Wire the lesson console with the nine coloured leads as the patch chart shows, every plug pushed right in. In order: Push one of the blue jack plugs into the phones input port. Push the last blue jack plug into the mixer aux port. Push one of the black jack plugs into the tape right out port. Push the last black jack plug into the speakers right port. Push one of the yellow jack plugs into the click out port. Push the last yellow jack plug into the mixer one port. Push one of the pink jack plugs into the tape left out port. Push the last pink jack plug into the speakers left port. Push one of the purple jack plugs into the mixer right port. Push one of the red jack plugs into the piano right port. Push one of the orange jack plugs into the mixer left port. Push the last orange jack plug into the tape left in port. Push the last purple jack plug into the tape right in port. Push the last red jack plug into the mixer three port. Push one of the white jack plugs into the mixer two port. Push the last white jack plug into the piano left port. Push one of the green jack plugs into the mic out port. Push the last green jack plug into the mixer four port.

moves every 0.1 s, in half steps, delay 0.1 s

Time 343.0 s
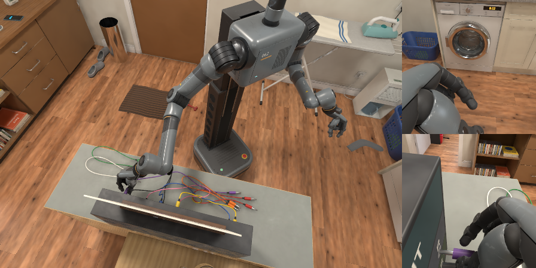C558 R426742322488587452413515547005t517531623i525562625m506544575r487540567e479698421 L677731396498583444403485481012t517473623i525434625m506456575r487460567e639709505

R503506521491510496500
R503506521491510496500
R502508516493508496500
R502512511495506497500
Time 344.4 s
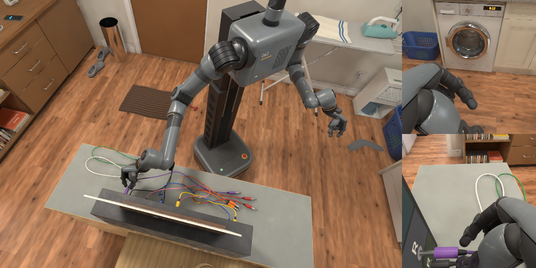C558 R427745328488583445420524555001t517534623i525559625m506544575r487540567e483701426 L677731396498583444403485481012t517473623i525434625m506456575r487460567e639709505

Rt500504500i500496500
Rt500504500i500496500
Rt500500501i500495500
Rt501502499i500497499
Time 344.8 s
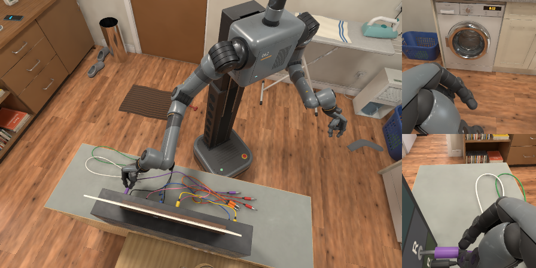C558 R428745328488583445420524555000t517537624i524556625m506544575r487540567e483701426 L677731396498583444403485481012t517473623i525434625m506456575r487460567e639709505

Rt501507497i499493497m500500498r500500498
Rt501511496i499491496m500500497r500500497
Rm500500497
Ri499490496m500500497r500500497
Rm500500497r500500497
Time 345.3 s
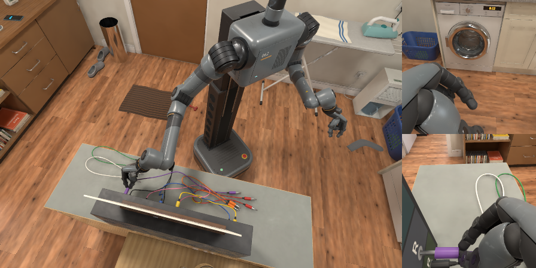C558 R427745328488583445420524555000t516538623i524554625m506544571r487540563e483701426 L677731396498583444403485481012t517473623i525434625m506456575r487460567e639709505

Rt501506499i499494498m500500497r500500497
Rm500500497r500500497
Rr500501498
R498498499t501507498r500501500
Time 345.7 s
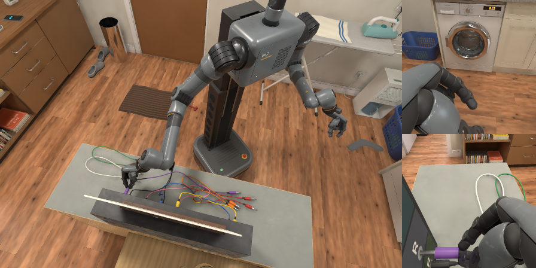C558 R427745328488583445420524555000t516538624i524554625m506544567r487541560e483701426 L677731396498583444403485481012t517473623i525434625m506456575r487460567e639709505

R497496498i499493498m500500501
R495496492e492494495
R496498488r500500501
R496500483
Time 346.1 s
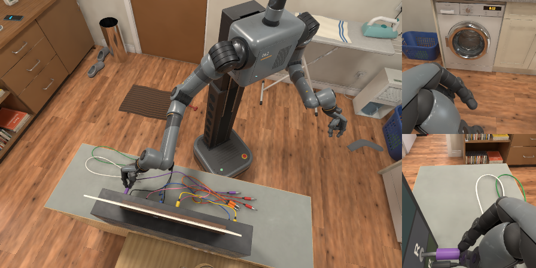C558 R427744327488583446420524555000t515540623i524553625m506544568r487541561e482700426 L678731396498583444403485481012t517473623i525434625m506456575r487460567e639709505

R498500477
R498500473
R499502468
R500506467
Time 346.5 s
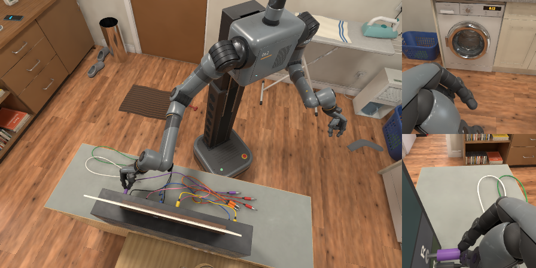C558 R426743325487583446420523555000t515540623i524553625m506544568r487541561e482700423 L678731397498583444403485481012t517473623i525434625m506456575r487460567e639708505

R501506465 L499500497
R499508464
R498508463
R499508461
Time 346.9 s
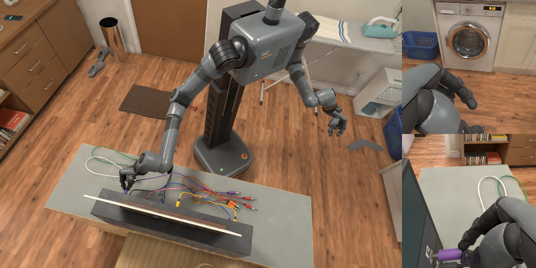C558 R426743324487583446421523556000t514541622i524555626m506544568r487541561e482700421 L678731397498582443403485481012t517473623i525434625m506456575r487460567e639708505

hold
hold
R501514477
R502512478t506500501i500492498
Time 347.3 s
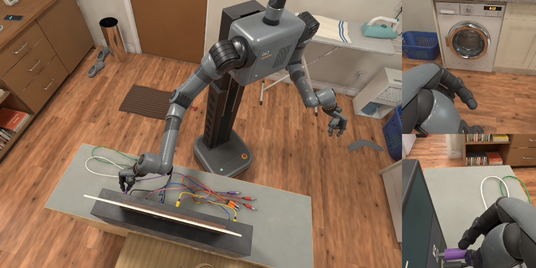C558 R426743322487583446420523556000t510545621i524556626m506544568r487541561e482700419 L678731397498582443403485481012t517473623i525434625m506456575r487460567e639708505

R501508487t502500500i500497499
R502506494t500499500i500500499 L497502491
R502506501t500498500i500501500
R503506507t500497501i500501500 L499500494
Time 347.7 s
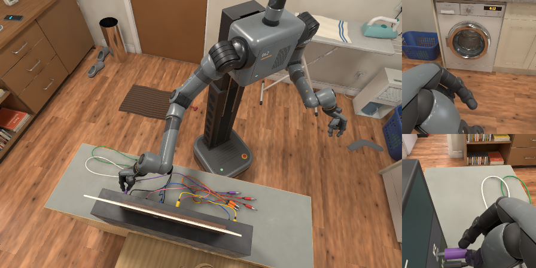C558 R426742322487583446420524555000t509545620i524558626m506544568r487541561e482700421 L678731397498583444403485481012t517473623i525434625m506456575r487460567e638708505

R504508512t500496501i500501500
R502512516t501492501i500505499m500500501r500500501 L498500499
R500512514t504491501i500505498m500500504r500499503 L498500499
R501506510t505492502m500500505r500499504
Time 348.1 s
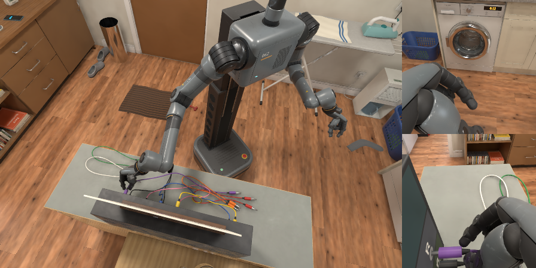C558 R427744325488583445420524554000t511537622i525562625m506544570r487541562e482701424 L677731396499583444403485481012t517473623i525434625m506456575r487460567e638709505

Rt505494502i500501500m500500504r500499504
Rt504496501i500499500m500500503
Rt503502500r500500502
R500502500t501505500i499495500
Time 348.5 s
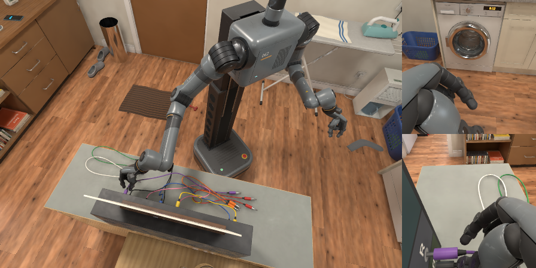C558 R426744326488583445420524554005t516532623i525563625m506544575r487540566e482701425 L677731396498583444403485481012t517473623i525434625m506456575r487460567e638709505

Rt501504500
R502500497t500503500i499495500 L501500503
Rt500498500i499495500
Ri499495500
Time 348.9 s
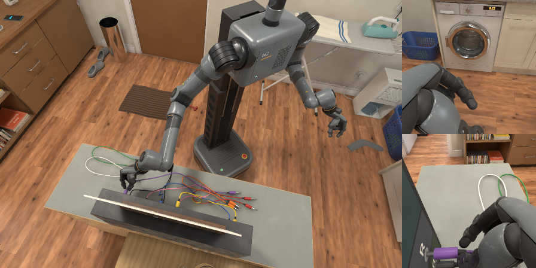C558 R427745325488583445420524554000t517536623i524558625m506544575r487540567e482701424 L677731396498583444403485481012t517473623i525434625m506456575r487460567e638709505

Ri499494500
Rt501500500i499497499
Rt501505499i500495498m500500499r500500499
Rt501509498i500492496m500500497r500500497
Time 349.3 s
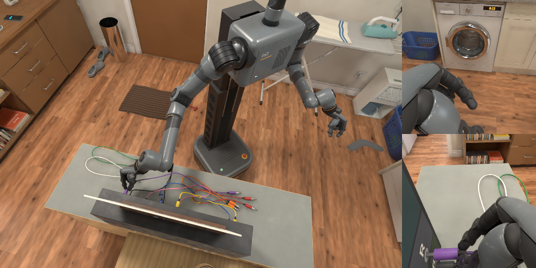C558 R426745326488583445420524555000t517534623i524554625m506544575r487540567e482701424 L677731396498583444403485481012t517473623i525434625m506456575r487460567e638709505

Rt500507498i499494497
Rt501507498i500493497m500500497r500500497
Rm500500497r500500497
Rm500500497r500500497
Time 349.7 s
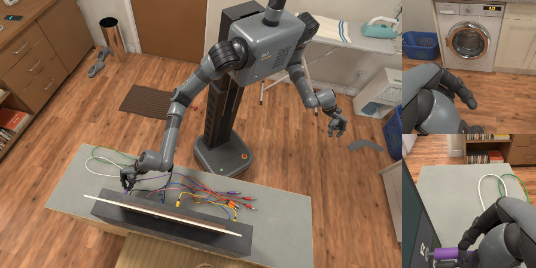C558 R426745325488583445420524555000t517536623i524554625m506544571r487540563e482701424 L677731396498583444403485481012t517473623i525434625m506456575r487460567e638709505

Rm500500497r500500497
Rt501507498i499491497m500500497r500500497
Rt501512496i499487495m500500497
R500498496m500500497r500501498
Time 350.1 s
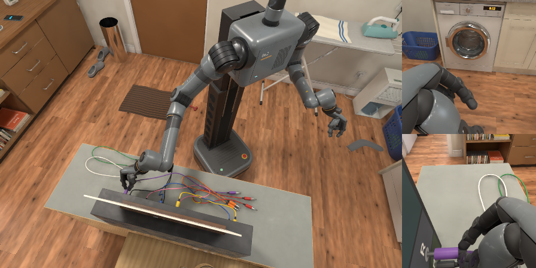C558 R426745325488583445420524555000t516536623i524553625m506544567r487540559e482701424 L677731396498583444403485481012t517473623i525434625m506456575r487460567e638709505

R499498490t502512496i499487494m500500497
R500500486t502513496i499486494m500501498r500501498e493496488
R500500481t503514495i499485493r500501499
R500500478t504516495i499483492m500501499r500501499
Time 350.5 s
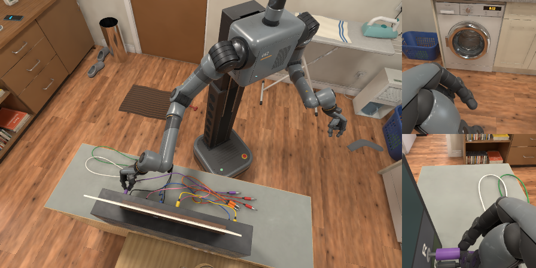C558 R426744325487583446420524555000t514538622i524553624m506545564r487542557e482700423 L677731397498583444403485481012t517473623i525434625m506456575r487460567e638709505

R500500474t504513495i499485493r500501499
R502500468t503508498i499490496m500500501r500501500 L500502496
R503502466t503503500i499494498m500499503r500500502 L500502496
R501502465m500499504r500499504
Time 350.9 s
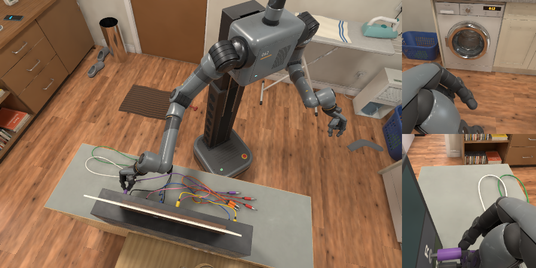C558 R426744323487583446420524556000t514538622i524555625m506545565r486543557e482700420 L678731397498582443403485481012t517473623i525434625m506456575r487460567e638709505

R500504474
Ri499492497m500500503r500499503
hold
R502504482t503503499m500500502
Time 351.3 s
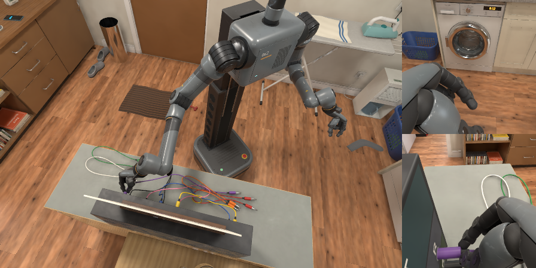C558 R426744322487583446420524556000t515539623i524556625m506544569r487541561e482700419 L678731397498583444403485481012t517473623i525434625m506456575r487460567e638709505

Rr500500501
R503504488
R503504492t502502499i500493498 L500500493
R503504495t500501500i500498499 L499500494
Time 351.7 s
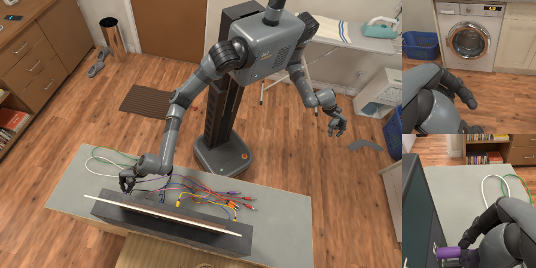C558 R426744322487583446420524555000t515539623i524556625m506544570r487541562e482700420 L678731397498583444403485481012t517473623i525434625m506456575r487460567e638709505

Rt499500500i500501500r500500499
Rt499499500i500501500
R503504495t500497500i500501500
R502504497t500496500i500501499 L499500497
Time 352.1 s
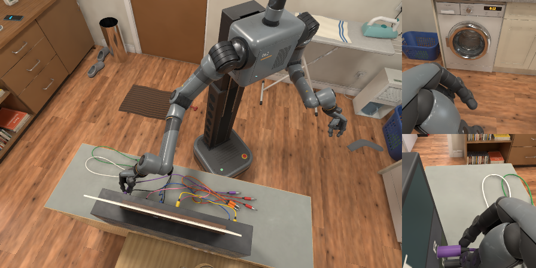C558 R426744322487583446420524555000t514538623i525559626m506544570r487541561e482700420 L678731397498583444403485481012t517473623i525434625m506456575r487460567e638709505

R501502498t501494500i501505499m500500501r500500501
R501494506t501492501i501508499m500500503r500499503 L499500497
R503486514t502493501i501508499m500500504r500499504
R506472528i500503500
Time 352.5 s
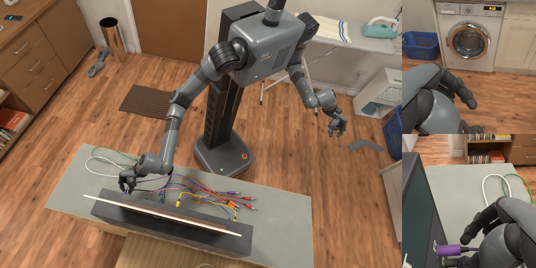C558 R427743323488583445420524554009t516530623i525567624m506544572r487540564e482700422 L677731396498583444403485481012t517473623i525434625m506456575r487460567e638709505

R512462536i500499500m500500502r500500502
R528462537500494500500e499496549
R550468532500484500500t500499500m500500501r500500501e502496556
R574478522501476503500e510498559
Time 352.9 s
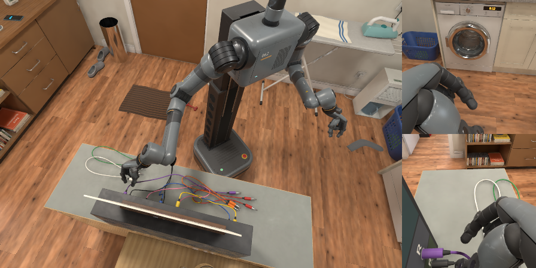C558 R433735331491583445417524550010t517528623i525566624m506544574r487540566e482700432 L677731396498583444403485481012t517473623i525434625m506456575r487460567e638709505

R594488513501468503500e514498556 L502502501
R604492508501464503500e513496554
R606492509501462503500e512494551
R606492509500462500500e510492547
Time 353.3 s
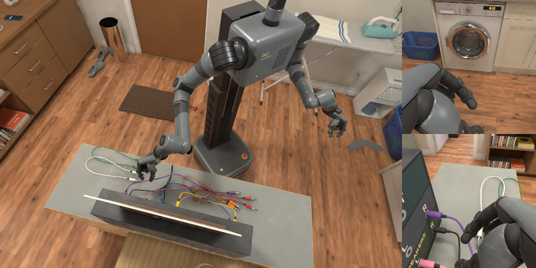C558 R455733334502583444406521528011t517527623i525566624m506544575r487540566e485699444 L678731396498583444403485481012t517473623i525434625m506456575r487460567e638709505

R606494509500462500500e507490540
R606494509502462501500e503488535
R606494506501464503500e500488529
R607494504499462502500e499490523
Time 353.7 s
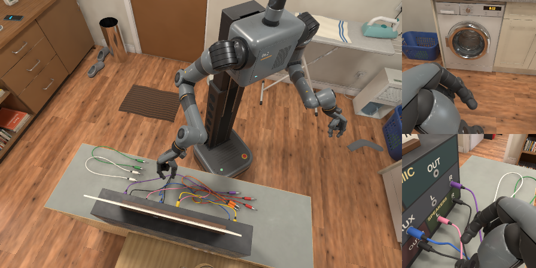C558 R478732336516583447402519501011t517527623i525566624m506544575r487540566e486697452 L677731396498583444403485481012t517473623i525434625m506456575r487460567e638709505

R608498503500462500500e497492515
R606504497502462501500e494496501
R605512489501462503500e493500488
R603520481499462502500e495506475
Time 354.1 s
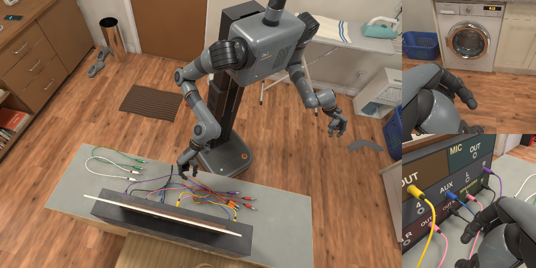C558 R502733336528584453405517474011t517527623i525566624m506544575r487540566e485696452 L678731396498583444403485481012t517473623i525434625m506456575r487460567e638709505

R602526475500462500500e494512465 L500500500
R600532470502462501500e496516455
R600534467502462501500e500518448
R598536466502462501500e504518443
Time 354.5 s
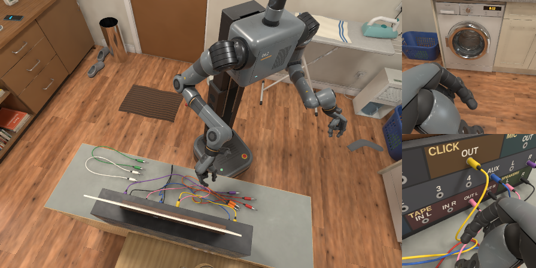C558 R524739331538584463416516448011t517527623i525566624m506544575r487540566e485700443 L677731396498583444403485481012t517473623i525434625m506456575r487460567e638708505

R598538466499462502500e507520441
R597538465499464502500e511520438
R595540464502464501500e516518434
R589544462502468501500e521516435
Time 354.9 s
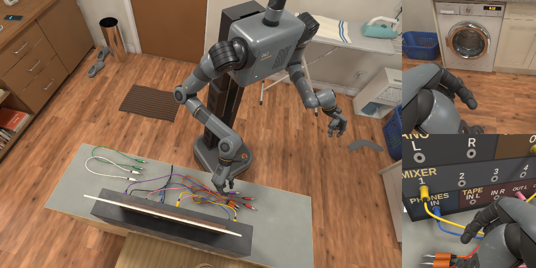C558 R545747324545585474432514428011t517527623i525566624m506544575r487540566e487704429 L677731396498583444403485481012t517473623i525434625m506456575r487460567e638709505

R578546464500472500500
R562548473500482500500
R546544484500490500500
R530534493
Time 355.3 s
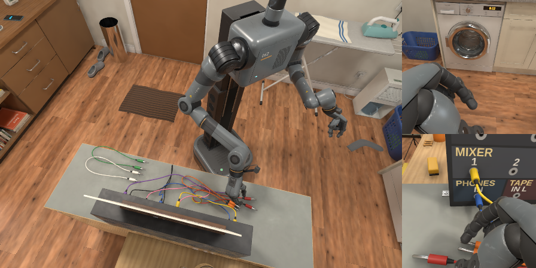C558 R560757318548586481444513418011t517527623i525566624m506544575r487540566e494707419 L678731396498583444403485481012t517473623i525434625m506456575r487460567e638709505

R516522498
R504510500
hold
hold
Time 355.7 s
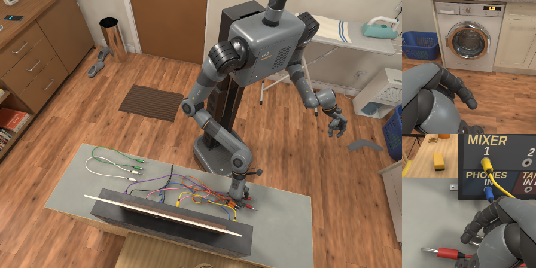C558 R562760318548586481444514418011t517527623i525566624m506544575r487540566e496708419 L677731396498583444403485481012t517473623i525434625m506456575r487460567e638709505

hold
R505506496500504500500t500502500i500499500
R510516492500508500500
R514522490500510500500t501505499i500496499m500500499r500500499
R516524489500508500500t500502500i500498500m500500501r500500501
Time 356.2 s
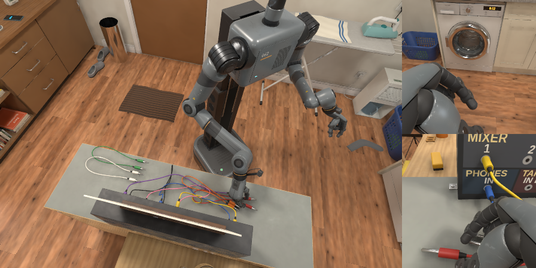C558 R563762317547586480441514421009t517529623i525565624m506544575r487540566e499710418 L677731396498583444403485481012t517473623i525434625m506456575r487460567e638709505

R513524491t500502500m500500499r500501500
R509520497500502500500t500499501i500501501m500500501r500500501
R506516499t500501500i500499500
R504510498t501505499i500495499m500500499r500500499
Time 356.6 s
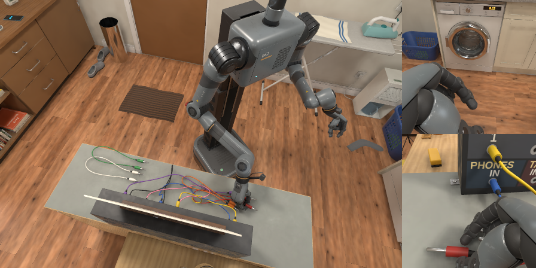C558 R565767315547586478438514422006t517531624i525563625m506544575r487540567e503711417 L678731396498583444403485481012t517473623i525434625m506456575r487460567e638709505

R501506498t500499500i500499500m500500499r500500499
R500502500m500499500r500500501
Ri500502501m500500501r500500501
Rt500502501i500500501
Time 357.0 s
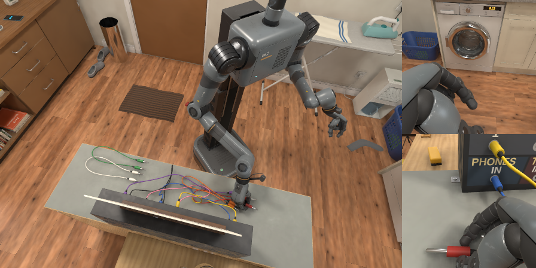C558 R566768315547586478438514422005t517531623i525561624m506543575r487540567e503711416 L678731396498583444403485481012t517473623i525434625m506456575r487460567e638709505

Rt500505500i500497500
Rt500506500i500496500
R500502500500500500500t500502499i500495500
Rt500505499i500497499r500500499
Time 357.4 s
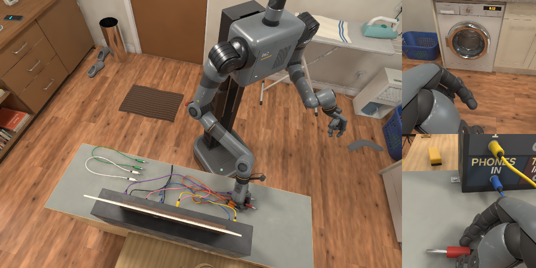C558 R566767315547586478438514422003t517533624i525560625m506544575r487540567e503711417 L677731396498583444403485481012t517473623i525434625m506456575r487460567e638709505

Rt501509497i500494497m500500497r500500497
Rt501513496i499491496
Rm500500497r500500497
Rm500500497r500500497
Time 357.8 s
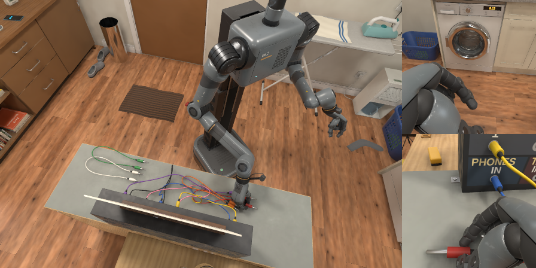C558 R566767315547586478438514422001t517534624i525559624m506544572r487540564e503711417 L678731396498583444403485481012t517473623i525434625m506456575r487460567e638709505

Rm500500497r500500497
Rm500500497r500500497
Rt502512496i499489496m500500497r500500497
Rt502514496i499487495m500500497
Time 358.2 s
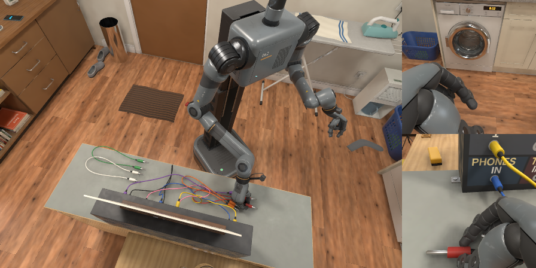C558 R566767315547586478438514422001t517534623i525559624m506544569r487540560e503711417 L678731396498583444403485481012t517473623i525434625m506456575r487460567e638709505

Rm500500497r500501497
Rm500500497
hold
Rt502514495m500501498r500501499
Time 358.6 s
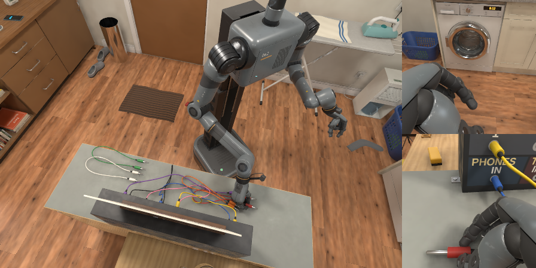C558 R566767315547586478438514422000t516535624i525559624m506544565r487541557e503711417 L678731396498583444403485481012t517473623i525434625m506456575r487460567e638709505

R500500500
R500494500e493498496
R502484501t502511497i499489496r500501500
R506466502500502500500t503507498i499493497
